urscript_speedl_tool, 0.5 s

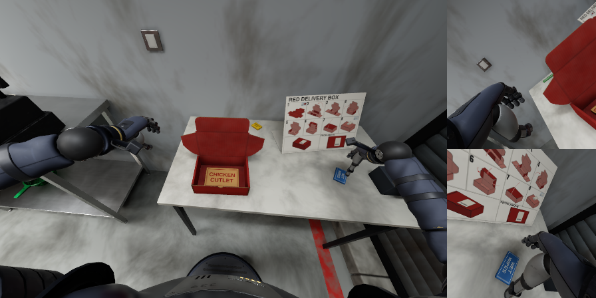R 563 547 387, -1 100 -1, 56 1 83, 96, tips 15 -11 123, 21 105 124, 4 106 125, -12 106 122, -28 104 102. L -253 376 381, 8 93 36, -20 37 -91, 47, tips 15 -16 124, 21 -78 126, 4 -78 125, -12 -78 122, -28 -80 109. Base. Camera 646, 0 75 66, 100 0 0

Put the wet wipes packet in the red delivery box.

speedl(in_tool([-0.010, 0.009, 0.002, 0.00, -0.01, 0.01]), a=5) # right
rq_move(0) # right
set_thumb([0.000, 0.000, 0.000]) # right
set_index([0.000, 0.000, 0.000]) # right
set_middle([0.000, 0.000, 0.000]) # right
set_ring([0.000, 0.000, 0.000]) # right
set_little([0.000, 0.000, 0.000]) # right
speedl(in_tool([0.000, 0.000, 0.000, 0.00, 0.00, 0.00]), a=5) # left
rq_move(129) # left
set_thumb([0.000, 0.000, 0.000]) # left
set_index([0.000, 0.000, 0.000]) # left
set_middle([0.000, 0.000, 0.000]) # left
set_ring([0.000, 0.000, 0.000]) # left
set_little([0.000, 0.000, 0.000]) # left
set_base([0.000, 0.000, 0.000])
